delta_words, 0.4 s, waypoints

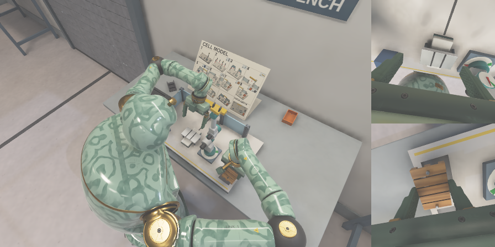R 150 862 332, -1 100 -2, -73 1 68, 55. L -15 811 587, -22 94 -26, 76 0 -65, 108. Base. Camera 909, -6 82 57, 100 7 0

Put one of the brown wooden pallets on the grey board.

R left 10 down 16 away 6 ccw 3 close 11 L right 0 B500500500
